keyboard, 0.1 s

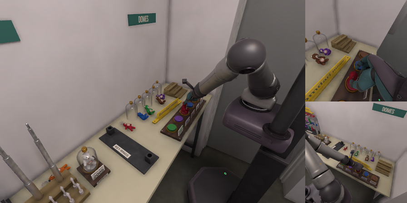R 224 538 848, -38 89 25, 48 -3 87, 24, tips 15 20 124, 15 74 125, 6 43 75, -10 40 66, -21 39 59. Base. Camera 1499, 0 54 84, 100 0 0

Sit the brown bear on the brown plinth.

> a16 r1 w14 k1 l1
